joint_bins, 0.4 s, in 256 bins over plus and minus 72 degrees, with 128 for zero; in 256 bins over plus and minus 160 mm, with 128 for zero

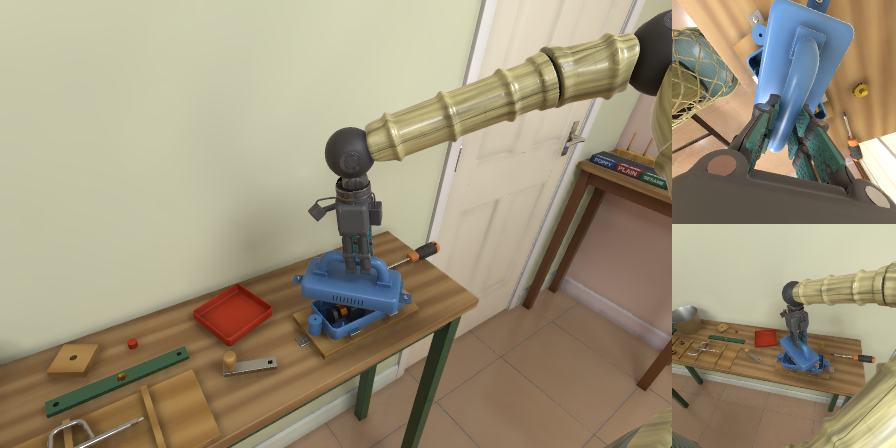R joints 134 42 41 114 -65 -74 11, 646 -249 1031, -11 -13 -99, 67 -75 3, 21. Torso joints 645. Base. Camera 191 196 1514, 65 -54 -53, -60 -80 7

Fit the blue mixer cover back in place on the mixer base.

127 132 130 130 120 127 92 0 128 128 128 128
